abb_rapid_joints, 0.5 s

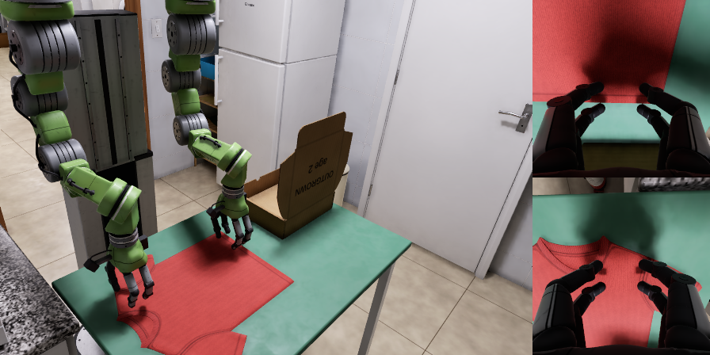R joints 2 -37 50 89 135 128 -48, 359 -206 40, 0 0 -100, -100 0 0, 50, tips 18 -33 147, 18 33 147, -18 33 147, -18 -33 147. L joints -16 -32 46 88 46 -128 62, 359 116 32, -1 0 -100, -100 0 1, 49, tips 18 33 146, 18 -33 147, -18 -33 147, -18 33 147. Torso joints 826. Base. Camera 1029 -533 747, -57 67 -48, 73 68 7
T_ROB_R: MoveAbsJ [2.1,-37.0,50.1,89.2,134.6,128.0,-47.9], vmax, fine, tool0;
T_ROB_R: g_MoveTo 49.6;
T_ROB_R: Set_thumb [18.4,-33.0,146.8];
T_ROB_R: Set_index [18.4,32.6,146.5];
T_ROB_R: Set_middle [-18.4,32.6,146.6];
T_ROB_R: Set_ring [-18.4,-32.6,146.6];
T_ROB_L: MoveAbsJ [-16.1,-32.5,46.2,88.4,46.1,-128.3,62.1], vmax, fine, tool0;
T_ROB_L: g_MoveTo 49.1;
T_ROB_L: Set_thumb [18.4,32.6,146.3];
T_ROB_L: Set_index [18.4,-32.5,146.8];
T_ROB_L: Set_middle [-18.4,-32.5,146.8];
T_ROB_L: Set_ring [-18.4,32.9,146.8];
Set_torso [825.6];
Set_base [0.0,0.0,0.0];

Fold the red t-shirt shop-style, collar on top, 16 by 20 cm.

T_ROB_R: MoveAbsJ [2.1,-34.9,46.2,88.1,137.7,122.8,-44.9], vmax, fine, tool0;
T_ROB_R: g_MoveTo 49.9;
T_ROB_R: Set_thumb [18.4,-33.2,146.8];
T_ROB_R: Set_index [18.4,32.9,146.6];
T_ROB_R: Set_middle [-18.4,32.9,146.6];
T_ROB_R: Set_ring [-18.4,-32.9,146.6];
T_ROB_L: MoveAbsJ [-15.9,-31.5,43.9,87.8,43.9,-124.8,59.7], vmax, fine, tool0;
T_ROB_L: g_MoveTo 49.9;
T_ROB_L: Set_index [18.4,-33.5,146.8];
T_ROB_L: Set_middle [-18.4,-33.5,146.8];
T_ROB_L: Set_ring [-18.4,33.4,146.8];
Set_base [-0.1,0.1,0.0];
